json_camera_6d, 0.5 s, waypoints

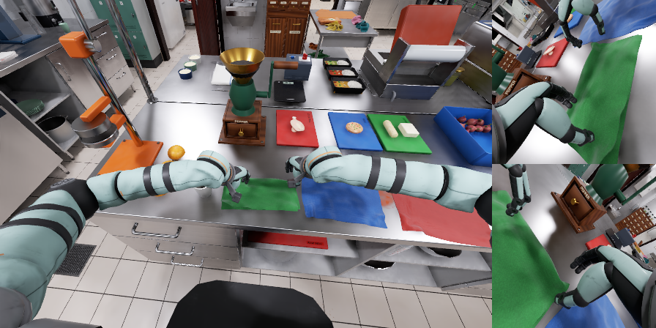R 154 44 628, 1 64 77, -21 -75 63, 50, tips 13 8 105, 18 70 105, 3 71 105. L -22 78 618, -2 67 74, -56 60 -57, 56, tips 13 -6 105, 18 -75 106, 3 -74 105. Base. Head 6 46. Camera 1424, -1 -64 -77
{"right": {"position": [0.154, 0.044, 0.628], "rotation": [-0.979, 0.165, -0.123, -0.206, -0.751, 0.628], "gripper": 0.050, "thumb": [0.013, 0.008, 0.105], "index": [0.018, 0.070, 0.105], "middle": [0.003, 0.071, 0.105]}, "left": {"position": [-0.022, 0.078, 0.618], "rotation": [0.828, 0.427, -0.364, -0.560, 0.605, -0.566], "gripper": 0.056, "thumb": [0.013, -0.006, 0.105], "index": [0.018, -0.075, 0.106], "middle": [0.003, -0.074, 0.105]}, "base": [0.000, 0.000, 0.000], "head": [0.098, 0.799]}

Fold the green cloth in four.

{"right": {"position": [0.119, 0.025, 0.617], "rotation": [-0.703, 0.548, -0.453, -0.711, -0.534, 0.458], "gripper": 0.050, "thumb": [0.013, 0.008, 0.105], "index": [0.018, 0.071, 0.105], "middle": [0.003, 0.070, 0.105]}, "left": {"position": [-0.003, 0.075, 0.581], "rotation": [0.508, 0.655, -0.559, -0.861, 0.383, -0.333], "gripper": 0.049, "thumb": [0.013, -0.008, 0.105], "index": [0.018, -0.070, 0.105], "middle": [0.003, -0.071, 0.105]}, "base": [0.000, 0.000, 0.000], "head": [0.100, 0.799]}
